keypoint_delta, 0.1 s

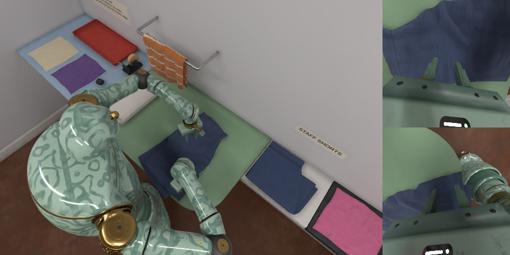R -39 1036 300, -1 100 0, -69 -1 -72, 40. L -5 1037 550, 4 99 -11, -90 -1 -43, 40. Base. Camera 1129, 0 86 51, 100 1 0

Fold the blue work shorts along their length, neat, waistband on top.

R500510500501499500502500499 L530508503503501501496501513 B500500500
